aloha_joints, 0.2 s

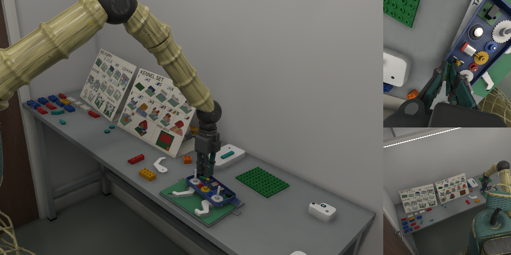R joints 126 4 0 90 -3 -36 69, 822 -260 61, -1 0 -100, -93 -36 1, 9. Torso joints 635. Base. Camera 170 -1220 781, 47 77 -43, 86 -51 3
[2.200, 0.062, -0.006, 1.571, -0.059, -0.634, 1.197, 0.08, 0.635, 0.000, 0.000, 0.000]

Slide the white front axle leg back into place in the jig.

[2.192, 0.062, -0.006, 1.567, -0.058, -0.630, 1.197, 0.00, 0.635, 0.000, 0.000, 0.000]
